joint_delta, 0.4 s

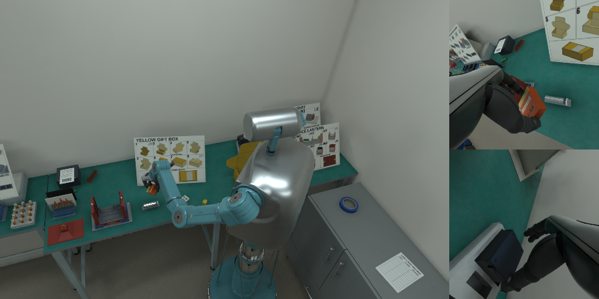R joints -18 74 -21 67 -9 17 43, 326 -644 90, 26 -39 -88, 84 54 1, 93, tips 15 -6 124, 21 104 125, 4 100 126. L joints 49 8 -42 72 16 -82 39, 573 102 209, -12 2 -99, -99 -5 12, 30, tips 15 -15 124, 15 -75 125, 6 -45 62. Torso joints 506. Base. Camera -155 912 1472, 28 -68 -68, -90 -43 6

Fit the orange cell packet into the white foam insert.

R448528538531529491496503t500496500i500499500m500503499 L500500500500500499500485t502473494i504526493m500500500 B500500500
